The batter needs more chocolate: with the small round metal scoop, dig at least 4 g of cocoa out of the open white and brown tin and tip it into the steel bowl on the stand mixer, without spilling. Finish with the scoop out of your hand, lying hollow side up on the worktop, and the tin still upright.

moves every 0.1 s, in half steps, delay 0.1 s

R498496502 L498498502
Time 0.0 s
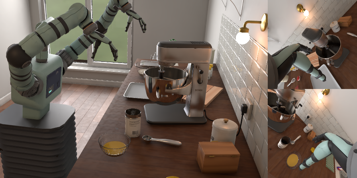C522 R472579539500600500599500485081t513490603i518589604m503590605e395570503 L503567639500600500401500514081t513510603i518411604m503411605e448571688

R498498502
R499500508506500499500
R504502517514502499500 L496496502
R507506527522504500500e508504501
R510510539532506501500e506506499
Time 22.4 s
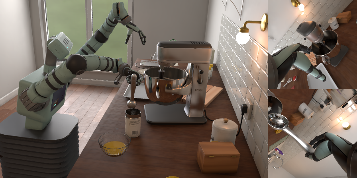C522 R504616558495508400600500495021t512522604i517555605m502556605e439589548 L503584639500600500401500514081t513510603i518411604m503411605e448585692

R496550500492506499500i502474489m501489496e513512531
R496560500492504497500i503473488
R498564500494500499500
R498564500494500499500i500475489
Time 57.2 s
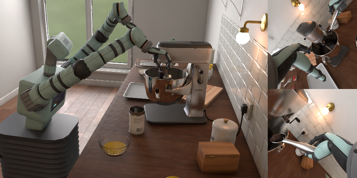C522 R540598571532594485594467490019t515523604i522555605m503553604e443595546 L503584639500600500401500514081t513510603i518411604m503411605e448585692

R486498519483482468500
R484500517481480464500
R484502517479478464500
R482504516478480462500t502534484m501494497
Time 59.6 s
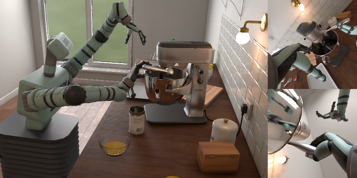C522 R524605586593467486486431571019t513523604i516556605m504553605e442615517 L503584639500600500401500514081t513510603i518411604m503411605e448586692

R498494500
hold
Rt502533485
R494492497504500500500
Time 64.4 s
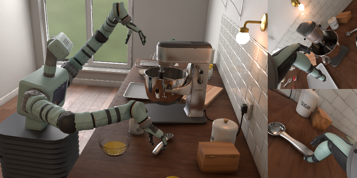C522 R533669521509598516586500450044t513511604i517568606m504568605e437636503 L503584639500600500401500514081t513510603i518411604m503411605e448586692

R486398483
R489424485
R493460491
R496486500
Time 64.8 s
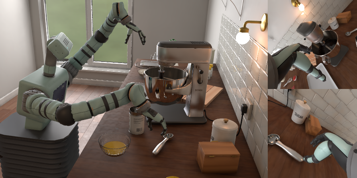C522 R531653518509598516586500450045t513511604i517568606m504568605e436629504 L503584639500600500401500514081t513510603i518411604m503411605e448586692

hold
hold
hold
hold
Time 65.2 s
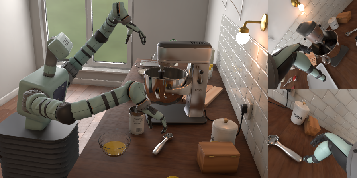C522 R531652518509598516586500450045t513511604i517568606m504568605e436629504 L503584639500600500401500514081t513510603i518411604m503411605e448586692

R498498502e502498504
R498498504e502498504
Re502498504
hold
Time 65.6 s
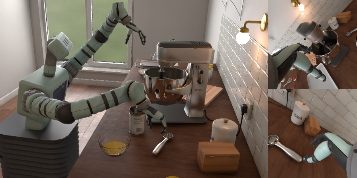C522 R531652518509598516586500450045t513511604i517568606m504568605e436628504 L503584639500600500401500514081t513510603i518411604m503411605e448586692

hold
hold
hold
hold
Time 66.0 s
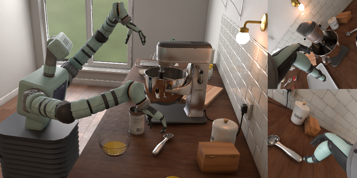C522 R531652518509598516586500450045t513511604i517568606m504568605e436628504 L503584639500600500401500514081t513510603i518411604m503411605e448586692

hold
hold
hold
hold
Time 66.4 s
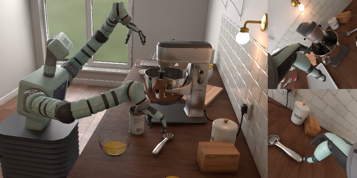C522 R531652518509598516586500450045t513511604i517568606m504568605e436628504 L503584639500600500401500514081t513510603i518411604m503411605e448586692

done
